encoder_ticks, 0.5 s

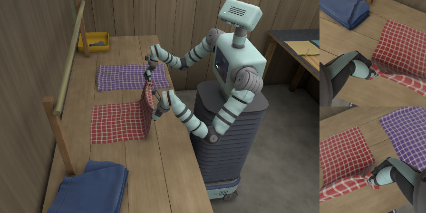R joints 31 24 -9 112 94 -137 153, 468 -144 979, -3 77 -64, 50 -54 -68, 0, tips 10 36 104, 18 38 104, 3 40 106. L joints 31 20 -8 111 93 -140 154, 466 133 977, -4 -77 -64, -50 -54 68, 0, tips 8 -36 104, 18 -36 103, 2 -42 106. Torso joints 300. Base. Camera 618 1116 1893, -13 -74 -66, -99 15 4
2403,2318,1950,3319,3112,493,3792,0,10,36,104,18,38,104,3,40,106,2402,2279,1957,3316,3105,460,3796,0,8,-36,104,18,-36,103,2,-42,106,300,0,0,2048

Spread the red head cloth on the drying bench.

2332,2327,1930,3345,3122,503,3794,0,18,72,81,14,16,90,5,25,97,2331,2275,1936,3344,3111,455,3812,0,18,-72,80,14,-15,90,5,-27,97,300,0,0,2048
